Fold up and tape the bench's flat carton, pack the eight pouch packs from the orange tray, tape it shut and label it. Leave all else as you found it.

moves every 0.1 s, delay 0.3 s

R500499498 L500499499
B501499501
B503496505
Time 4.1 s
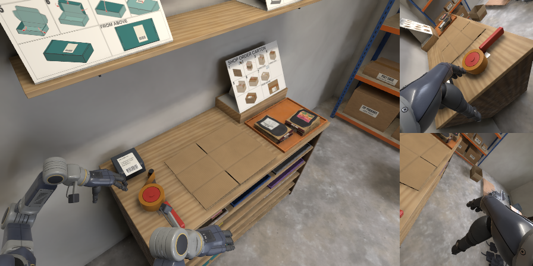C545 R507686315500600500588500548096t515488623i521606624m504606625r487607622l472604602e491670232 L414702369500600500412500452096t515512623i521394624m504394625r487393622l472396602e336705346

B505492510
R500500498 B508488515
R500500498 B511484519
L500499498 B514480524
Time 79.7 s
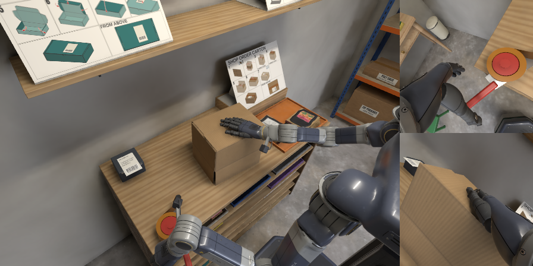C545 R541689428467591524427459554029t554605574i526644597m504654601r483645597l460623586e642687432 L482705316532594515593466515096t515519620i521388621m504388622r488387618l472390598e549695294

Rt497501501 L500499501
Rt496501501
Rt494502501
Rt497501501 L505511502
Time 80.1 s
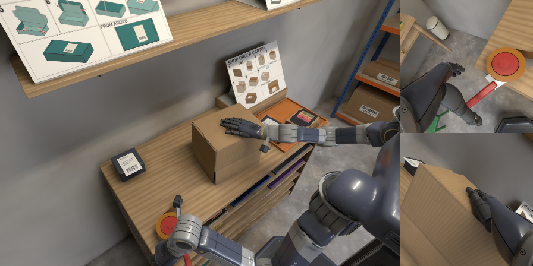C545 R541689428467591524427459554029t555604574i527643597m504654602r483645597l460623586e643687432 L482705316531594515593466515096t515519620i521388621m504388622r488387618l472390598e549695294

Rt499500501 L512528504500498500500
Ri501496504r501495505 L515538506
Rt501499500 L515539507
L514539507
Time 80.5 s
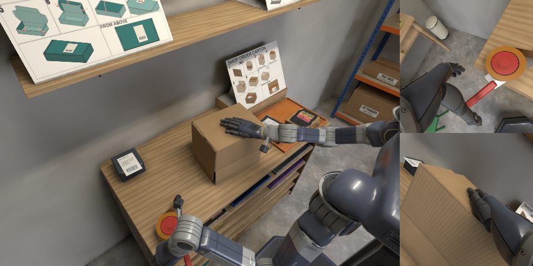C545 R541689428467591524427459554028t553605575i527643597m504654602r483645597l460623586e643687432 L484710317531594515593466516096t515519620i521388621m504388622r488387618l472390598e554698296

Rt504498500i500496505 L514538506
L513535505
Rt502499501m499492509 L511530505499500500500
Rt502499501r501495506 L508524504
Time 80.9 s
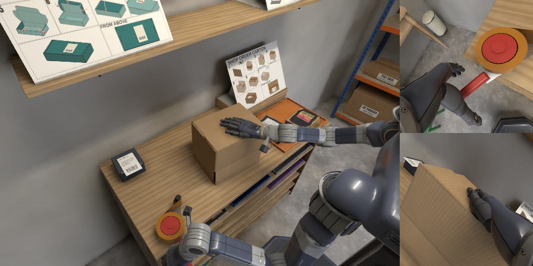C545 R541689428467591524427459554028t553605574i527643597m505654602r483645597l460623586e642687432 L489726320531594515593466517096t515519620i521388621m504388622r488387618l472390598e564703301

L506518503
Rt503499500m499493508 L504511502
Rm499492508r501495505
Rm499491509
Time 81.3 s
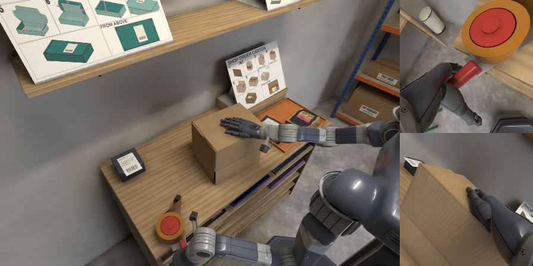C545 R541689428467591524427459554029t555604574i527644597m504654602r483645598l460623586e642687432 L494738322532594515593466517096t515519620i521388621m504388622r488387618l472390598e574707307

Rm499490509
Rm499492507 Li500502501m500501501r500501501l499500500
Rt500499501m499492508 Li500516505m500517503r500515504l500509506
Ri500496504 Li501517505m500518502r499517504l499514508
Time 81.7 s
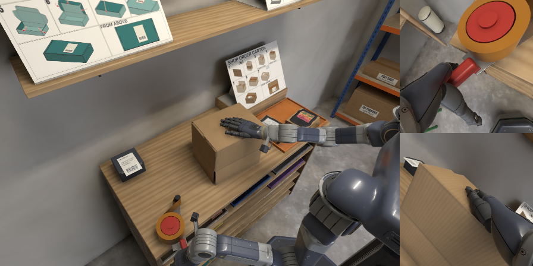C545 R541689428467591524427459554030t557604574i527643597m504654602r483645598l460623586e643687432 L494740322531594515593466517096t515519620i521388621m504388622r488387618l472390598e576707308

Rt499500501m499491509 Li502518504m499515502r497518503l495515508
Rt500500501m499492508 Li503518502m499517499r496518501l496516506
Rr500496505 Li502518501m500517499r498518500l497516505
Rt499500501 Li501518499m501517497r500517499l499516504
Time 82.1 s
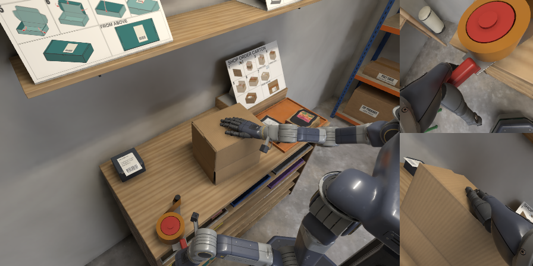C545 R541689428467591524427459554030t557603574i527643597m504653602r483645598l460623586e643687432 L494740322531594515593466517096t515519620i522403626m504404625r487402622l471401605e576707308

Rt500500501 Li499517498m501516496r502517497l501516502
Rm500492509 Li498517497m501516495r502516496l504515501
Li498517496m501515494r502516495l505514500
Rt499500501 Li498516494m501514492r502515494l506514498
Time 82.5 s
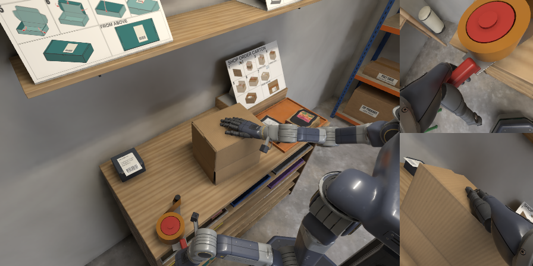C545 R541689428467591524427459554030t557604574i527643597m504653602r482645598l460623586e642687432 L494740322531594515593466517078t515519620i524427626m504425623r484425622l466422612e576707308

Li498516493m500513492r502514493l506514497
Rt498500501m500492508 Li498515492m500512491r502513492l505514496
Rt499500501r501495504 Li498513491m500511490r502513491l505513495
Rt499500501 Li498513490m500511490r502512490l505513494
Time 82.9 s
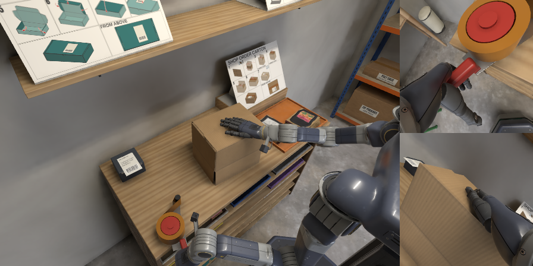C545 R541689428467591524427459554030t557604574i527643597m504654602r482645598l460623586e642687432 L494740322531594515593466517054t515519620i521452619m505447613r488449614l474444611e576707308

Rr501496504 Li498512489m500509489r502511489l505512493
Rt500499501r501495505 Li499511489m500508489r501510489l504508494
Rm500491508 Li500506492m501507488r501509488l503505495
Rt498500501 Li501498498m501505489r501504492l499494501
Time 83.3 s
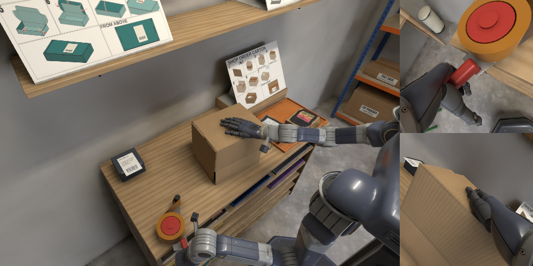C545 R541689428467591524427459554030t557604574i527643597m504654602r482644597l460623586e642687432 L494740322532594515593466517040t515519620i519467609m505460601r490463603l479459605e576707308

Li501495501m500505488r501506488l503502496
Rm500490510r501495506 Li501493502m500503489r501504489l504505494
Rt498500501 Li500493502m499503488r500503491l504507493
Li500494501m500502488r500500494l503504495
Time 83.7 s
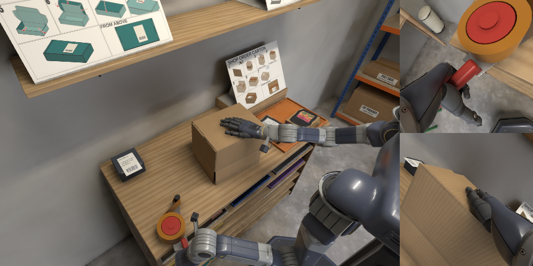C545 R541689428467591524427459554029t556603574i527643597m504653601r482644597l460623586e643687432 L494740322532594515593466517034t515519620i519472601m506468586r492472590l479463601e576707308

Rt498500501i501497504r501496504 Li499501495m500501490r500499495l503503494
Rt497500501 Li499505492r500498495l503503494
Li500506491m500499497r499498496l503503494
Rt497501501i501497503m500490510 Li500504493r499498496l504503493
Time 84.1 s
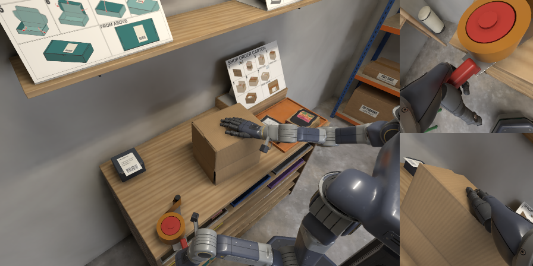C545 R541689428467591524427459554029t556604574i527643597m504653602r482644598l460623586e642687433 L494740322531594515593466517036t515519620i519464602m505472572r492476577l481470593e576707308

Rt499500501i501498503r501496505 Li500502494r499497497l504502494
Rt498501501i501497503m501490511 Li500501494r499497497l504501494
Rt500500501 Li500501494r499497497l504500495
Rm500491510
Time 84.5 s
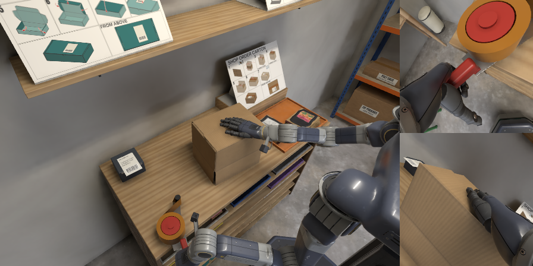C545 R541689428467591524427459554029t554604575i527644597m504653602r482645597l460623586e642687432 L494740322532594515593466517033t515519620i519470591m505472569r492474572l483473586e576707308

Rt501499500r501496504
Rt498500500m500492509 Li500499496
Rt500499500i500497504m500492508
Rt499500501m500491509 L500499499
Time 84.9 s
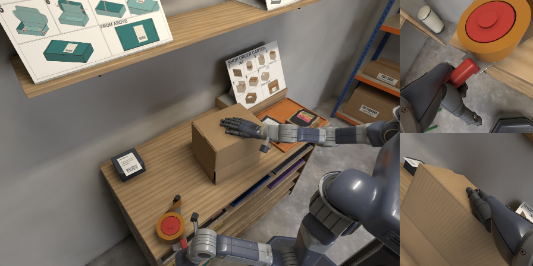C545 R541689428467591524427459554029t555604575i527644597m505654602r483645598l460623586e643687432 L494740322532594515592466517033t515518620i519471586m505472569r491473571l483473583e576707308

Rt502499501m500492509 Li500499499
Ri500495504 L500499500
Rt499500501i500495505m500490510 Li500499499
Ri500496504m500491509 Lt496488503
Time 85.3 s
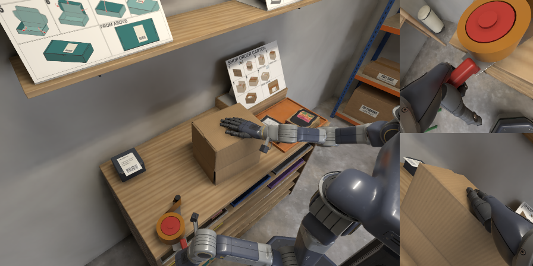C545 R541689428467591524427459554030t554604574i527644596m504654602r483645597l460623586e643687432 L494740322532594515592466517033t515518620i519469582m505471569r491473571l483473583e575707308

Rm500488511 Lt495474505i500499498
Rt500499500m500491509 Lt498464506
Rm500491508 Lt501465504i500499498
Lt505462498
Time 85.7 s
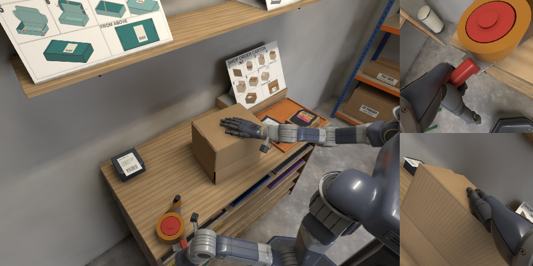C545 R541689428467591524427459554029t554604574i527643597m504654602r483645597l460623586e642687432 L494740322532594515592466517027t512512622i519468581m505471569r491473571l483473583e575707308

Rt499500501i499497504 Lt506458489i500499499m500501498
Rt500500501m500490510 Lt501458485m500501496
Rt499500501m500491509r500496504 Lt501461479m500501495l504501497
Ri500497503 Lt503466476m500501495
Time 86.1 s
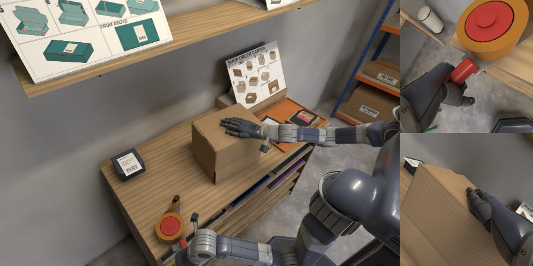C545 R541689428467591524427459554029t554604574i527644597m504653601r483645597l460623586e642687432 L494740322532594515593466517000t515467625i519466579m505469568r491472571l483472584e576707308

Rt499500501i500496504m500491510 Lt504468474
Ri500497503r501496505 Lt505472472i500502502
Ri500496504m500490510
Rt498500501
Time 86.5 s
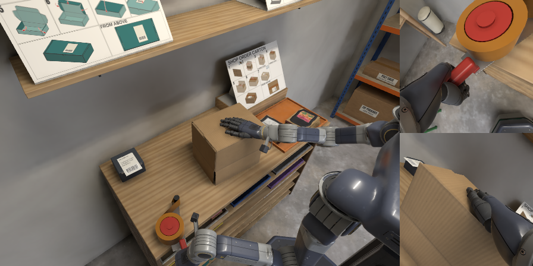C545 R541689428467591524427459554029t554604574i527644596m504653601r482645597l460623586e642687432 L494740322532594515593466516000t516446613i519464577m504468567r491471571l483472584e576707308

Lt504478479i500500493m501494500r500498496l500499499
Rt497500501 Lt504478478i500502491m502493503r500498494l499501495
Lt504479477m502493503
Rt497501501 Lt503481478m502492503l501502496
Lt503481478l502501498
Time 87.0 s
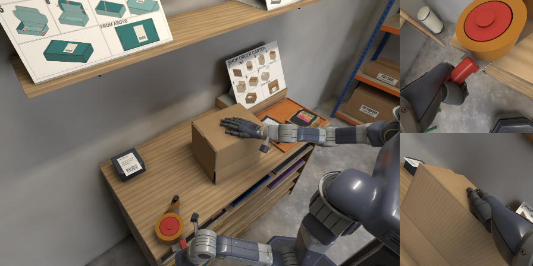C545 R541689428467591524427459554029t554604574i527643597m504653602r482645598l460623586e642687432 L494740322532594515593466516000t516440604i520462575m505467567r491470570l483471584e576707308

Rt496501501i500496504 Lt503482477r500499496
Rt499499501 Lt503482476m500492503
Rt500499500i500496505
Rt500499501i500497504m501491510
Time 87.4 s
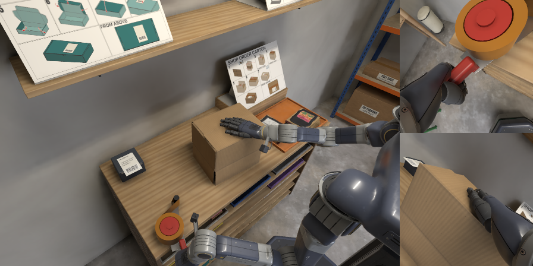C545 R541689428467591524427459554028t553605574i527643597m504653602r482645598l460623586e642687432 L494740322532594515593466516000t517438601i520462574m506466567r491470568l482471581e575707308

Rt498500501i500496505
Ri500496504
Rm500491509
Rt498501501m500492509
